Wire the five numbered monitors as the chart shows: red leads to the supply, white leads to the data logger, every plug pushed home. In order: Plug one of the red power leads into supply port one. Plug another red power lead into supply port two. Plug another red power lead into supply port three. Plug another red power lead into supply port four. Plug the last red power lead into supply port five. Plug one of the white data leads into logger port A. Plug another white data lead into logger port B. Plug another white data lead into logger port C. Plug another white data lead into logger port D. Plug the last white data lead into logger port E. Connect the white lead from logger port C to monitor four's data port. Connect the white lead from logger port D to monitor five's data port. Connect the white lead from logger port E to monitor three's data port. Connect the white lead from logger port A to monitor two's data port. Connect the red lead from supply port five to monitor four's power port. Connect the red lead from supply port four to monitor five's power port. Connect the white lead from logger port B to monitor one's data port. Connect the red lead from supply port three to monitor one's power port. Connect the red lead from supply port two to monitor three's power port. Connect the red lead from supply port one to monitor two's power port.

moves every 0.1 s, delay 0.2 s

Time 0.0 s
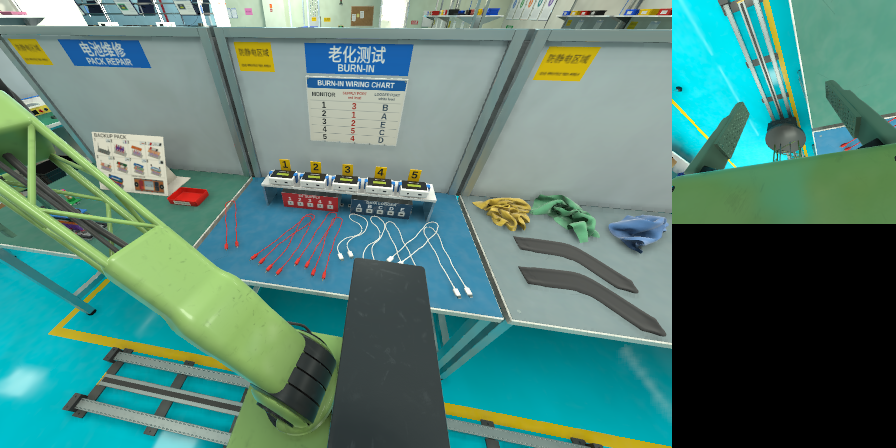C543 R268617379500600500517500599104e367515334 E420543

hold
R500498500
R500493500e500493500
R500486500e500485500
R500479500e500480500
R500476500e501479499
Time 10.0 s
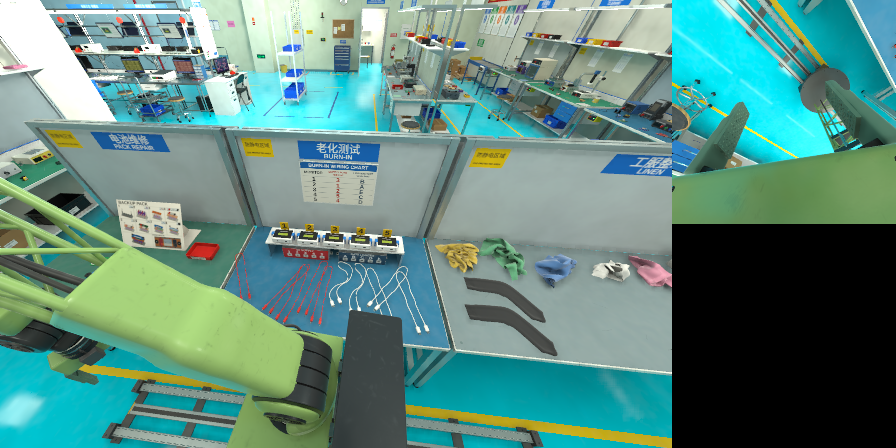C543 R347681302500600500561500579104e368504297 E420543

B476497434
B475495429
B473493426
B473491424
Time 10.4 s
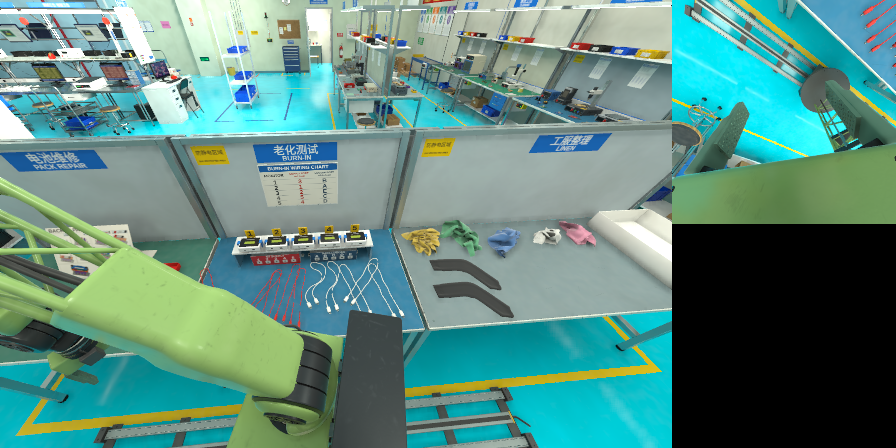C543 R347681302500600500561500579104e368504295 E420543

B473490424
B474489425
B477487428
B479487433
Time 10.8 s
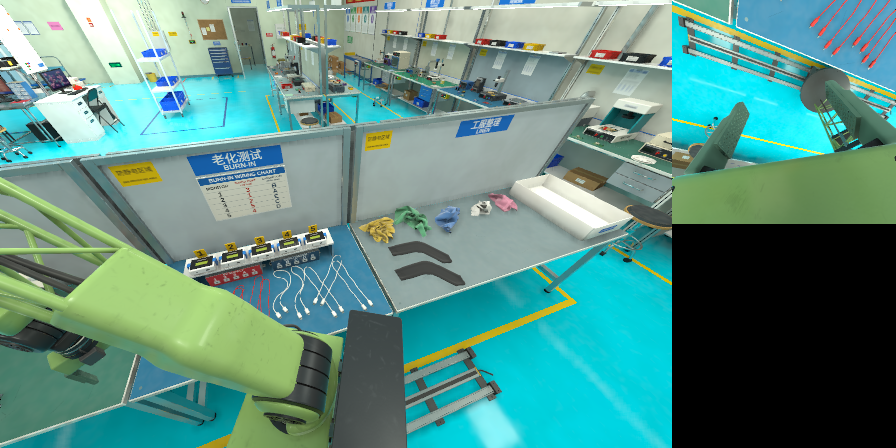C543 R347681302500600500561500579104e367504294 E420543

B482488440
R500499499500500500500 B485489448
R500500500 B488490456
B491491465
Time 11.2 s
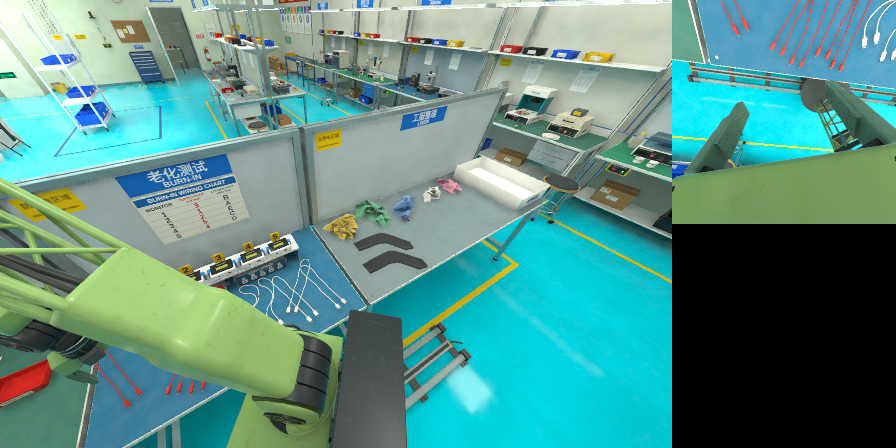C543 R347680302500600500561500579104e368504296 E420543

B494494475
B497497487
hold
hold
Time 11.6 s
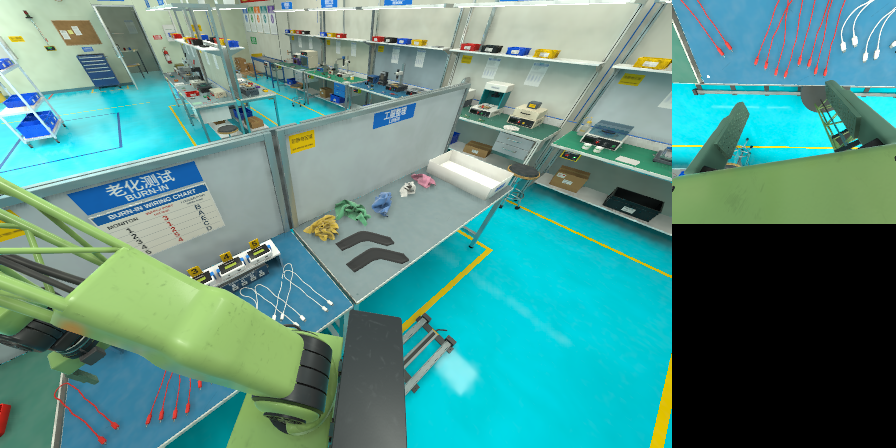C543 R347680302500600500561500579104e369504298 E420543

hold
hold
E501500
E513502
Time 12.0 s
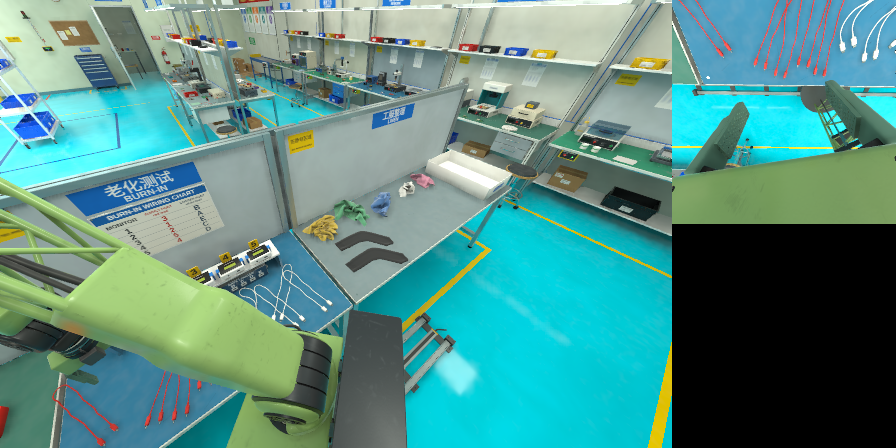C543 R347681302500600500561500579104e369504299 E420543

E538505
E570509
E602513
E626516
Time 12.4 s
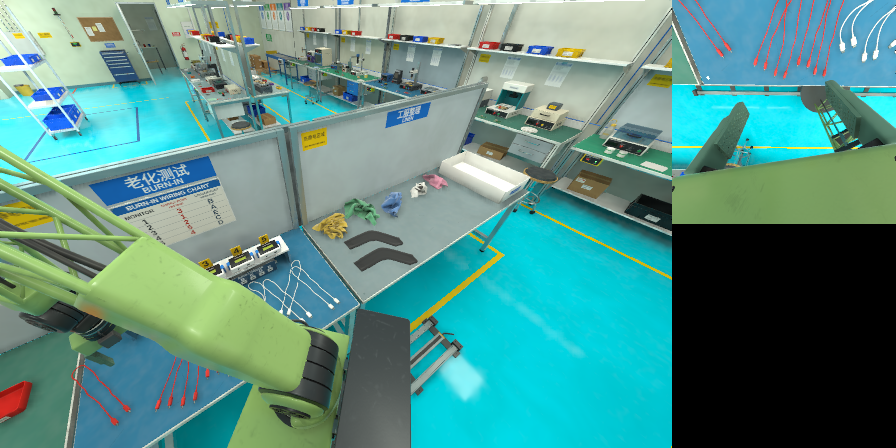C543 R354680316500600500568500573104e376504311 E425544

E642518
E646519
E639518
E621516
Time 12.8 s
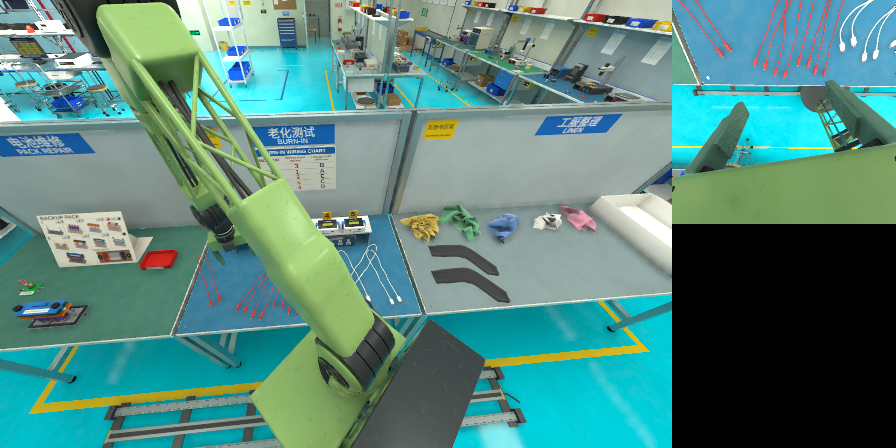C547 R420679381500600500597500526104e437502365 E457548

E594513
E560508
hold
hold
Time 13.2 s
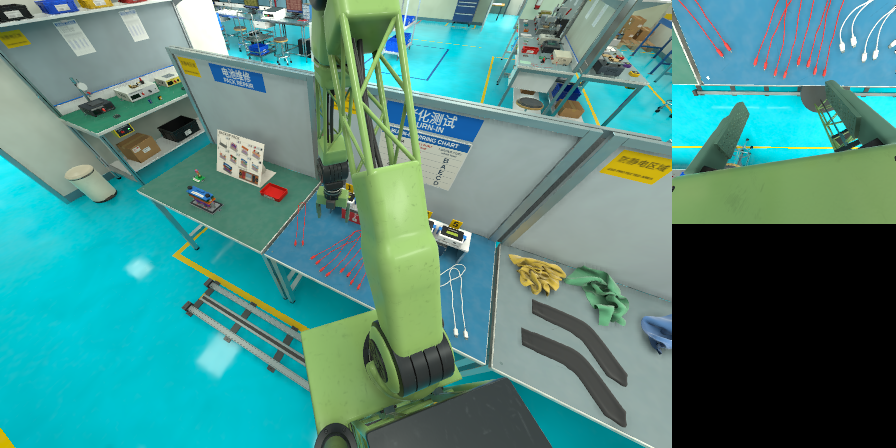C551 R504678402500600500597500475104e510501380 E486552

hold
hold
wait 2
R499503506501497500460
R497506514502492500460
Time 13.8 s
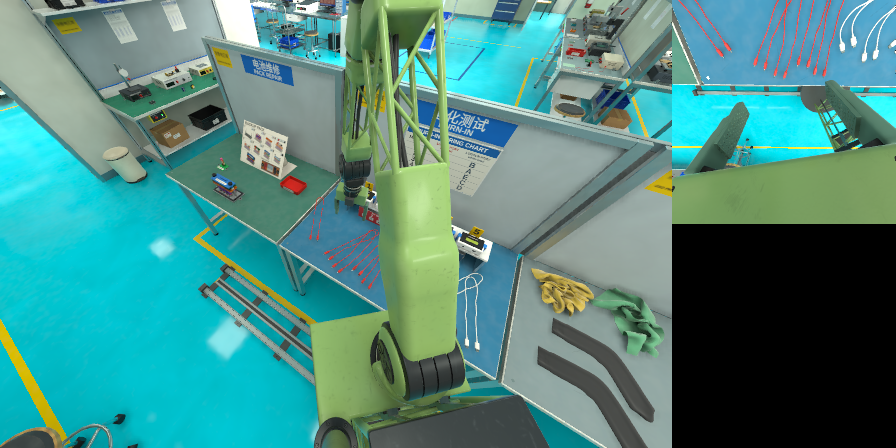C552 R516678401500600500595500469104e520501379 E490552

R493511526505485500460
R489515535507480500460
R486516537507479500460
R485514535507480501460
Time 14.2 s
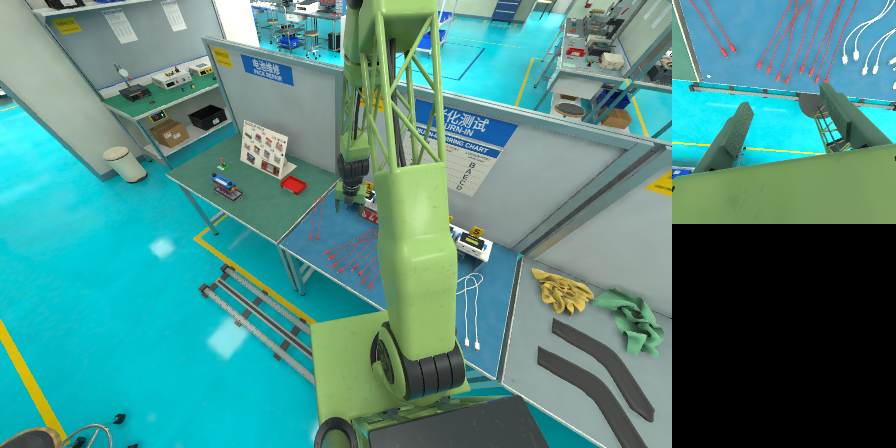C552 R514680408500600504598501481083e519504382 E490552

R485513534507480501466
R481515535507477502500
R477517537507475502500
R473519537508473503500
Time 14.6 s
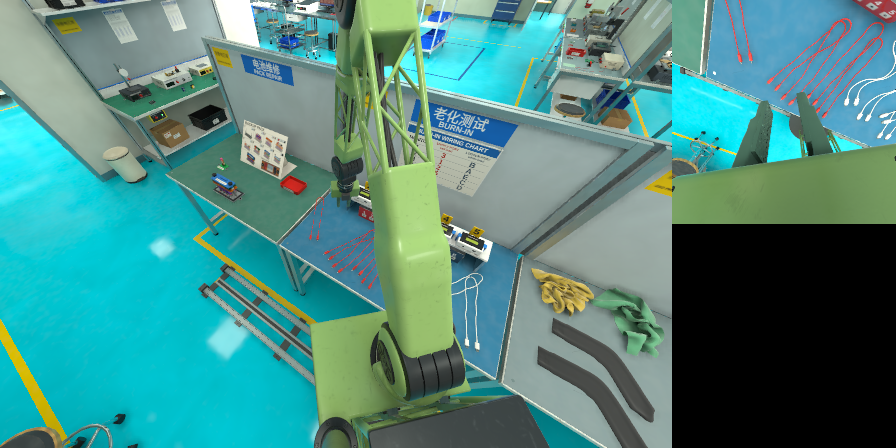C552 R508687423496599514599502513025e516512390 E490552

R469520537508470503500
R466521534508469503500
R463522530508469504500
R463523525507468504500
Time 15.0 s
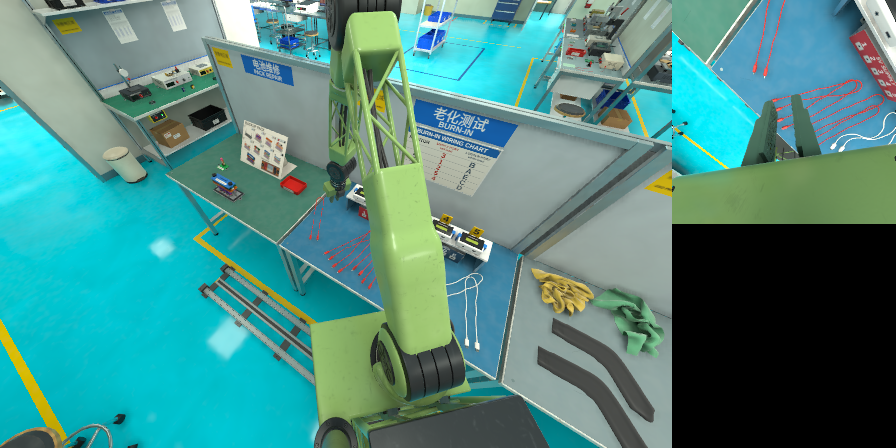C552 R496696440486597521585501553020e512522399 E490552

R465524520506468504500
R466525515505468505500
R467525509505468505500
R469526504504468504500
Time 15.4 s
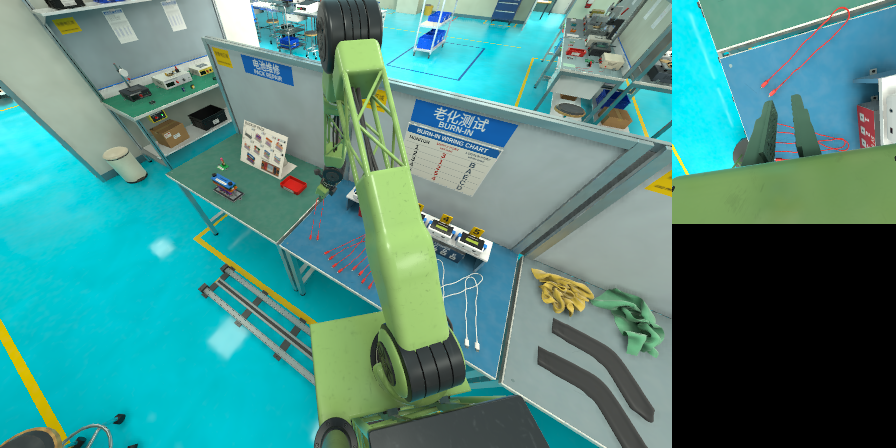C552 R480706451471594520550498587020e507536408 E490552

R471528500503467504500
R476529497502467504500
R481530494501468503500
R485531490501468503500
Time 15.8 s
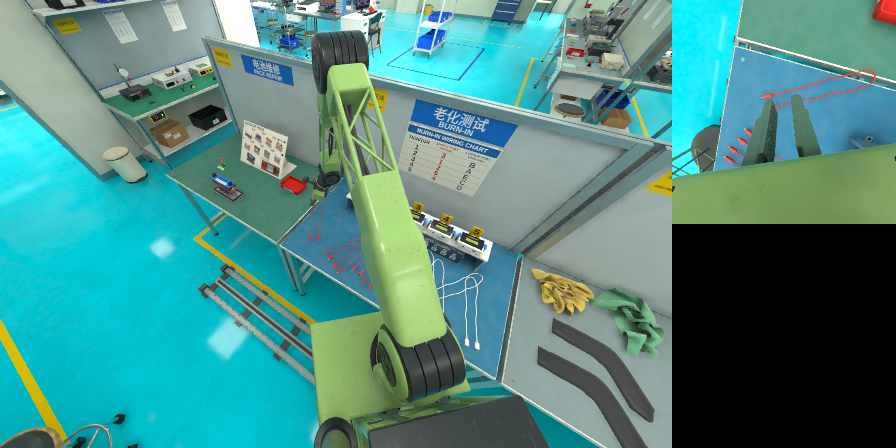C552 R466718453458591506502494600020e502550416 E490552

R489532488500468502500
R495534487499468501500
R500535486499468501500
R505536486498468500500
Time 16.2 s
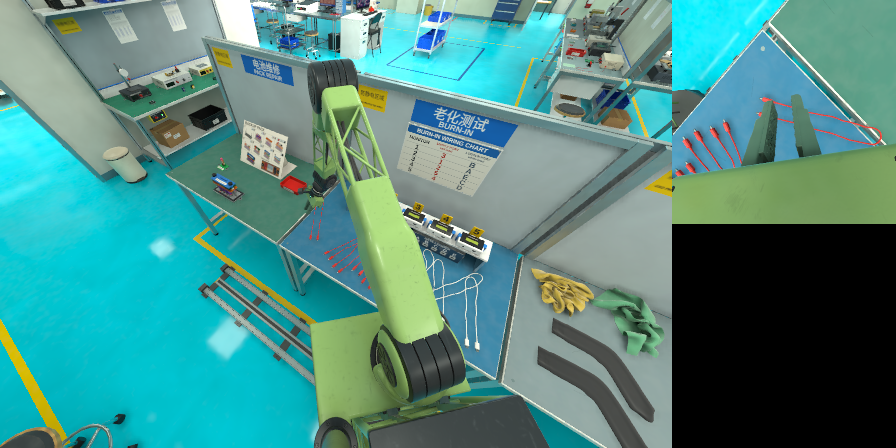C552 R459732449457589485454492588020e498566423 E490552

R511537487497468499500
R515537489497469498500
R518535491497472498500
R517532494497477497500
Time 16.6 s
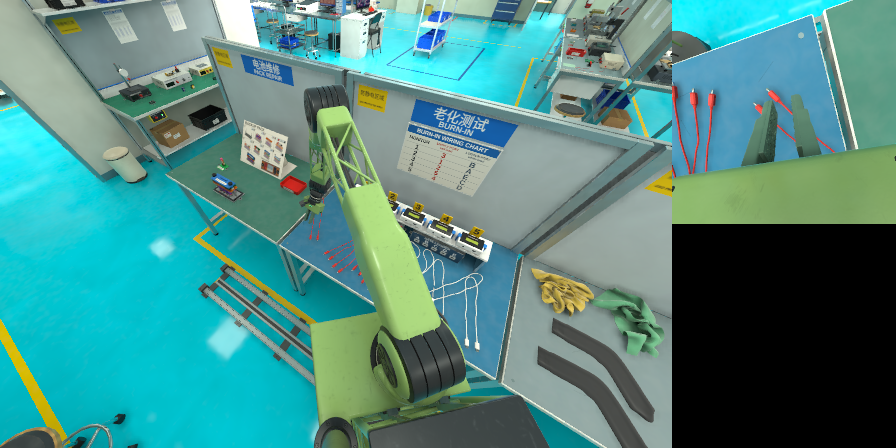C552 R462748443470588464417494555020e493584428 E490552

R515528496498481497500
R511521498499487498500
R506513499499494499500
R502507500
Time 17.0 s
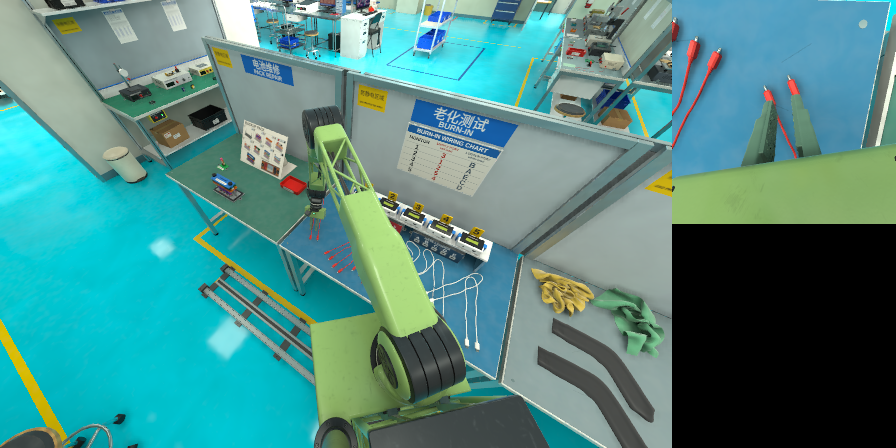C552 R469763440489587452402499521020e490600431 E490552

R500504499500499500500
hold
hold
hold
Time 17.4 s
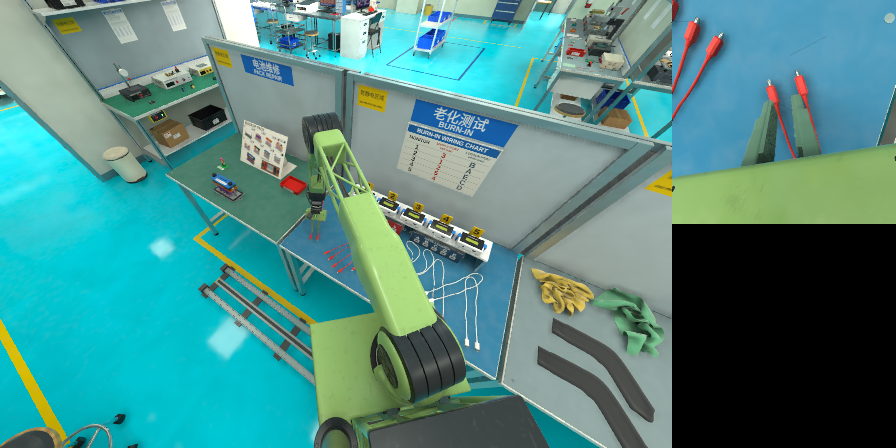C552 R471767440492586450401500515020e489604432 E490552

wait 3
R503499495
R506499491500499500500
R507501489
R507505489500498499500
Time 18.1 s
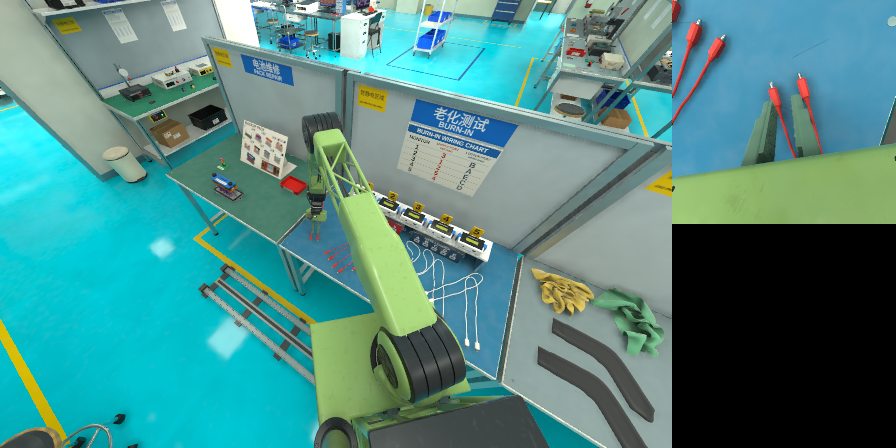C552 R472766438492586450401500515020e489604432 E490552

R505509492
R501511497
R500511500
R500509500
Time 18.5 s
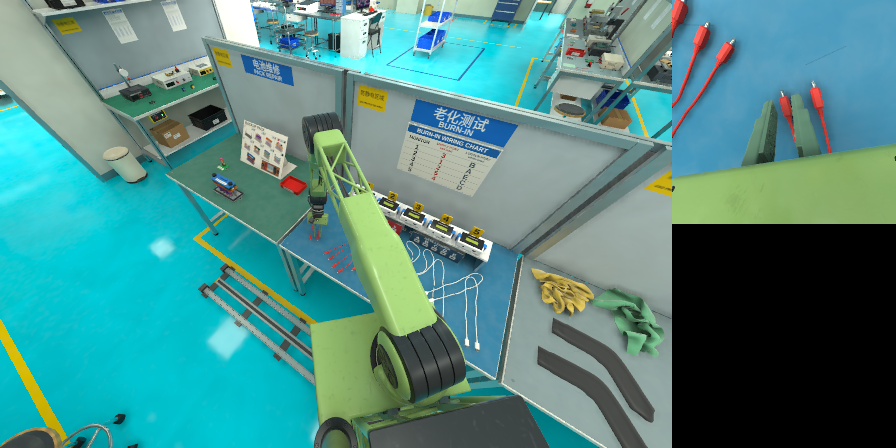C552 R474769435494587450401501513020e489604432 E490552

R500506500
R500504500
R500503500
R500502500
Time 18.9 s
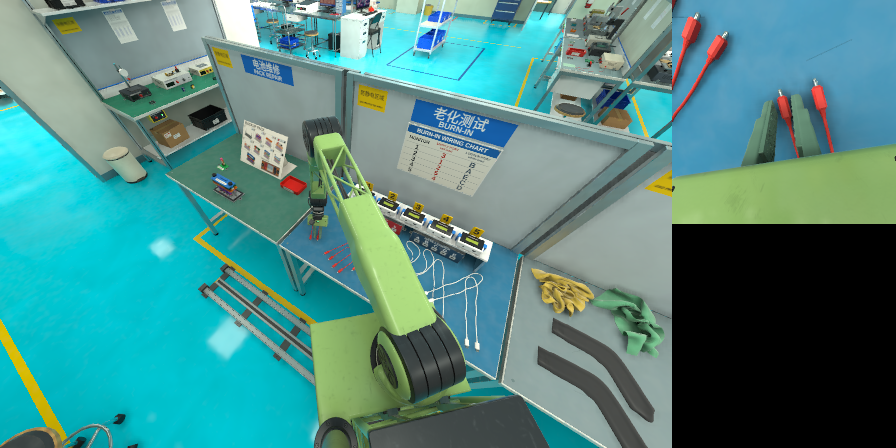C552 R474773435494587450401501513020e489608432 E490552

hold
R500501500500500500480
hold
hold
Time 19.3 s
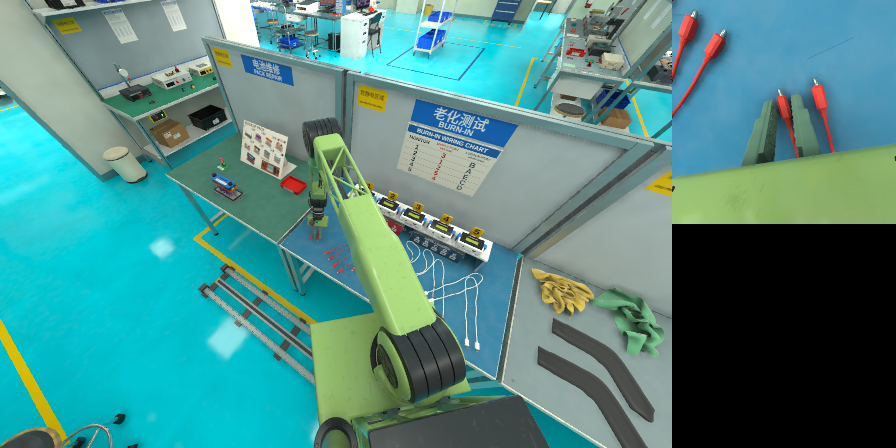C552 R474773435494587450401501513020e489609433 E490552

hold
hold
hold
hold
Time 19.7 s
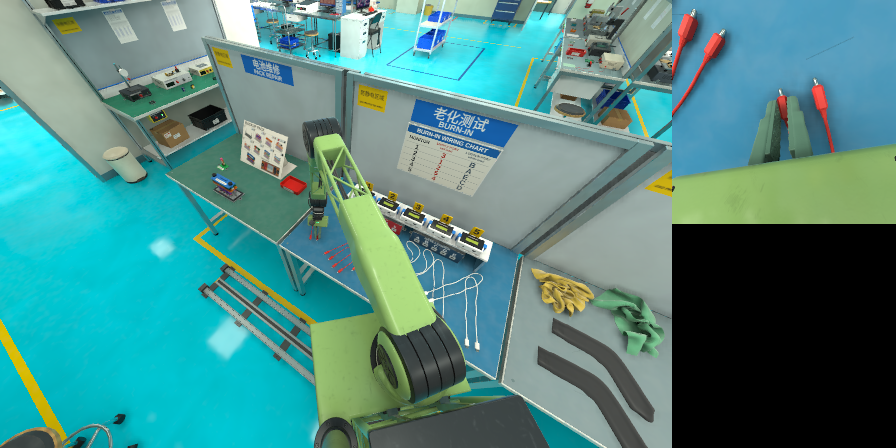C552 R474774435494587450401501513011e489609433 E490552

hold
R500494500
R499486500500501500500
R495479501501505500500
R489475503500511500500
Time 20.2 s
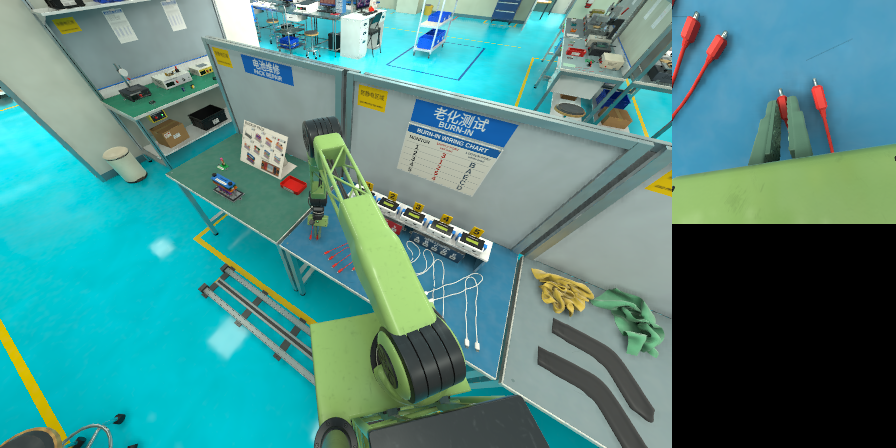C552 R474772434494587450401501513011e489608432 E490552

R482472505499518500500
R478472506500524501500
R479479508500527501500
R482487510500529500500
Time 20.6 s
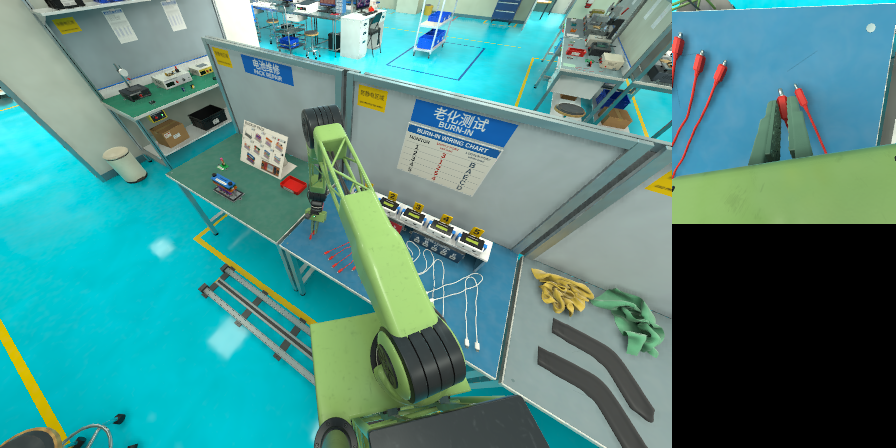C552 R468760436484587453406501534011e490598431 E490552

R486495512500530500500
R490498513500531501500
R494500515500531501500
R497501518500530500500
